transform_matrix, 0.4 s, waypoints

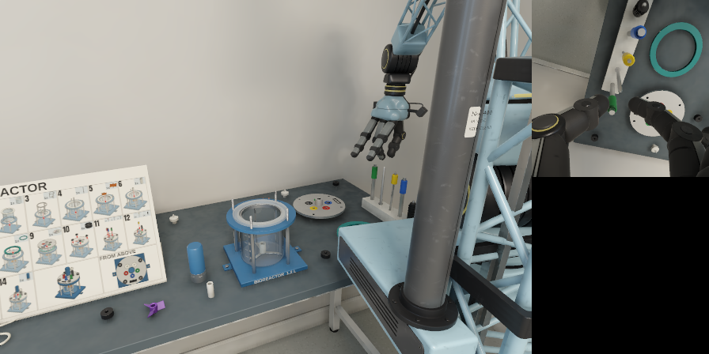R 522 -68 218, -2 5 -100, -44 90 5, 23, tips 0 -26 175, 30 125 157, 0 20 178, -30 119 162. Base. Camera -378 473 535, 92 -15 -37, -18 -98 -4
matrix: -0.898 -0.440 -0.021 0.522 -0.440 0.897 0.050 -0.068 -0.003 0.054 -0.999 0.218; gripper: 0.023; thumb: 0.000 -0.026 0.175; index: 0.030 0.125 0.157; middle: 0.000 0.020 0.178; ring: -0.030 0.119 0.162
base: 0.000 0.000 0.000

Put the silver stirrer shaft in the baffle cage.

matrix: -0.898 -0.440 -0.021 0.521 -0.440 0.896 0.050 -0.065 -0.003 0.054 -0.999 0.170; gripper: 0.026; thumb: 0.000 -0.026 0.176; middle: 0.000 0.024 0.179; ring: -0.030 0.125 0.158
